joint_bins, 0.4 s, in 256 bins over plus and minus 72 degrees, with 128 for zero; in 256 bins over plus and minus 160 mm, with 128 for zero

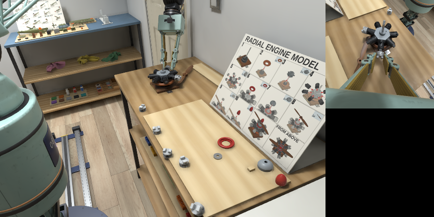R joints -32 60 79 -11 71 166, 708 347 863, -32 -42 -85, -79 61 0, 28. Torso joints 166. Camera 292 -753 1353, 26 80 -53, 93 -36 -9

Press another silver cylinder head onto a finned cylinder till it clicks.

128 127 130 128 127 128 38 128
